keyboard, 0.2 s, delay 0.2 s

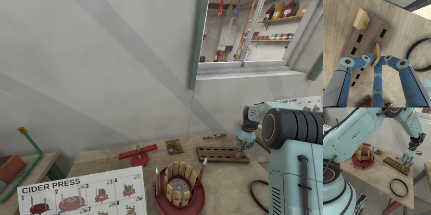R 489 562 477, 11 99 0, -2 1 -100, 5, tips 0 -15 146, 6 6 144, -6 6 144. Base. Camera 693, 0 50 86, 100 0 0

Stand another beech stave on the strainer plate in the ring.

> a2 r16 s3 x5 index 0 -1 0
